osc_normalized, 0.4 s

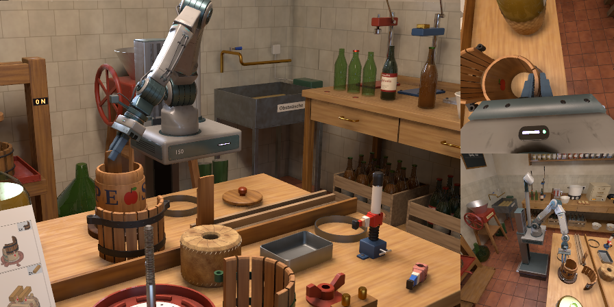R 410 -432 209, 1 -62 -79, -100 -1 -1, 12. Base. Camera 1958 -1068 681, -79 55 -27, 57 82 0

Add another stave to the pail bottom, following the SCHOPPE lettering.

[0.001, -0.020, -0.019, 0.006, -0.005, -0.075, 1.00, 0.000, 0.000, 0.000]
